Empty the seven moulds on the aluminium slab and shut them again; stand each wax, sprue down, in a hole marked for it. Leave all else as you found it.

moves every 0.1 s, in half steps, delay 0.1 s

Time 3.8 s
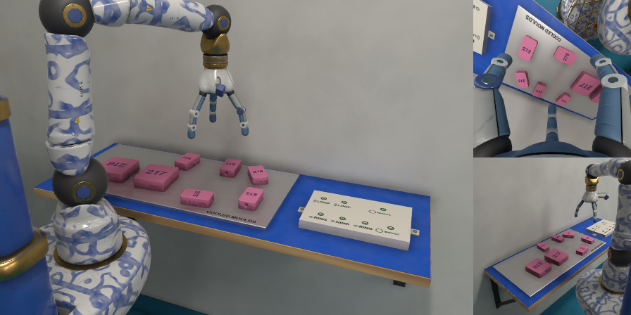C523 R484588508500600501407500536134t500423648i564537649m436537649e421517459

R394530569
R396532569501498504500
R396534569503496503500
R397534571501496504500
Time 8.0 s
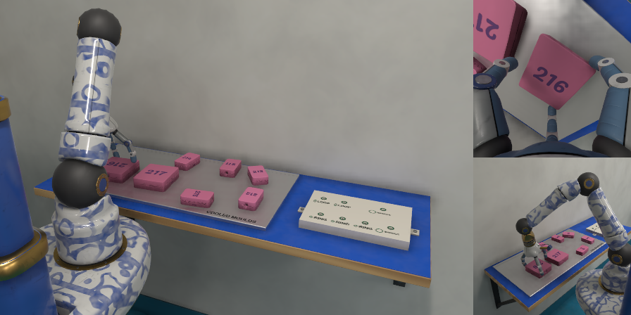C523 R408632554525596492408527530121t500434647i562535646m440535646e424529499

Rt500508502i475486502m524487502
Rt500519501i463479498m536480498
R502500499500502500500t500522500i461479497m538480497
R502498499500512500500
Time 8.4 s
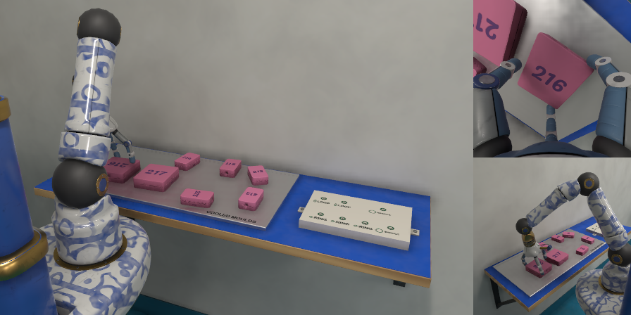C523 R408632554525596492408527530110t500443649i560529647m441528647e424529499

R503498501500524500500
R503498501500532500500t500500501i464491497m536489497
R503498501500538500500t500477499i498507499m502503499
R503498501498544501500t500480498i498508499m503505499
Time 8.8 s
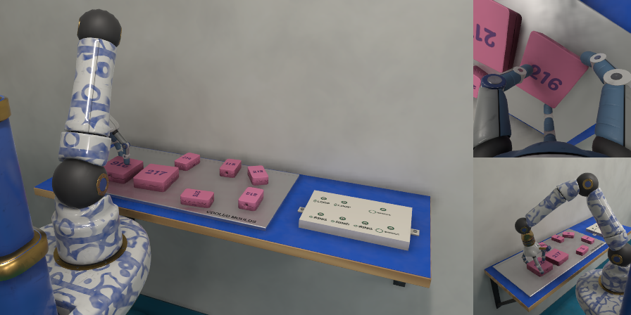C523 R408632555524596489413526541097t500457648i559521647m441524647e423530500

R503498501498546501500t500485498i497510499m504505500
R501500502500550500500i496507500m508504501
R501498504500552500500i494507500m510503501
R503498503500550500500i492507500m512502501
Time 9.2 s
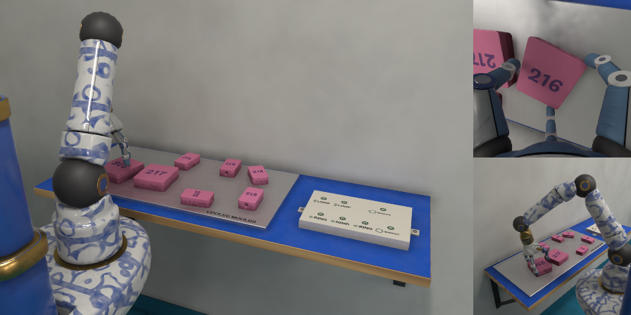C523 R408632555518596481434526570116t500437647i560527646m439532646e424531502

R503500501500550500500i491507500m512499501
R502500499500550500500i498500501
R504500499500548500500i501497501m508497501
R504500499500544500500m505494501
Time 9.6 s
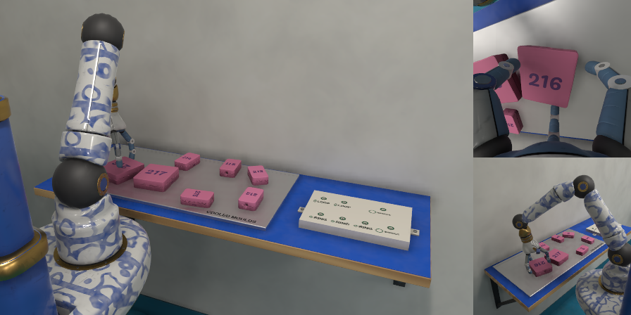C523 R408632555509597476465526590111t500437647i552536646m448538646e424532504

R502500499500540500500m503493501
R502500499500534500500m502492501
R504500499503528501500m501493501
R500504496517516500500m502495501
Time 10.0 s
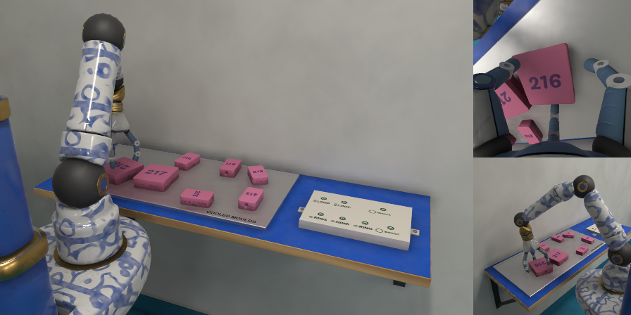C523 R409632555502597474493526596109t500437647i554532647m450535646e425532503

R501508491532506500500m501495501
R500510489540500499500m499495500
R500510489540500499500m499494500
R499514492526500501500m499494500
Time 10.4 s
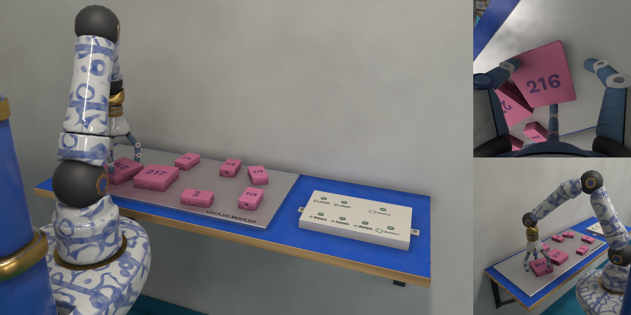C523 R409633555500600494501506600109t500436646i554532647m448533647e424526494

Rt500501501
Rm499498500
R499522498t500500502m499499500
Rt500503502i498498500m503499500
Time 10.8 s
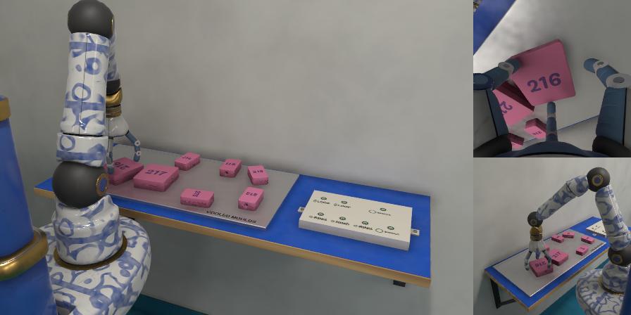C523 R409632554500600500501500600108t500437645i554532647m447529647e423524489

Rt500505501i496497500m505499500
Rt500505501
Rt500505501i496498500
Rt500505501i497498500
